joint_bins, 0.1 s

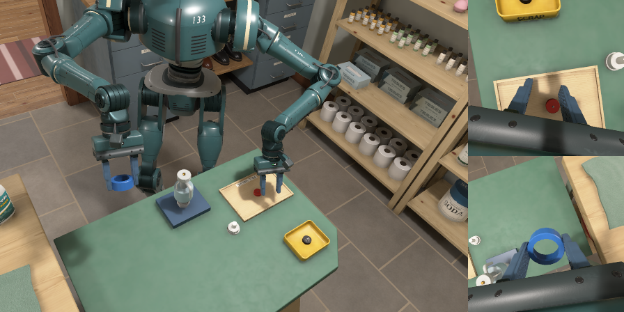R joints 91 19 -80 69 -109 78 -159, 646 -77 293, 44 11 -89, 45 -88 11, 52. L joints 35 67 -57 113 -136 69 63, 445 346 65, 37 11 -92, 27 -96 -1, 44. Torso joints 448. Base. Camera 1240 127 1038, -69 7 -72, -2 99 11

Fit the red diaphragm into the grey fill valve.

128 128 128 128 128 128 128 99 125 129 127 136 125 129 133 101 128 128 128 128
